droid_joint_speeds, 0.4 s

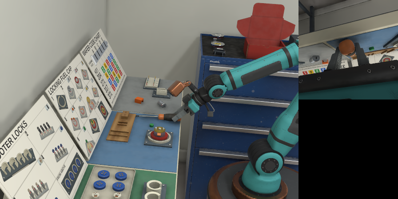R joints 7 -27 144 -17 20 22, 486 -78 823, 67 -19 -72, 27 96 0, 33. Camera 905 1481 1627, -17 -90 -41, -99 16 5

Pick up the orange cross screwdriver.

[0.10, -0.06, -0.17, 0.51, 0.28, -0.64, 1.00]
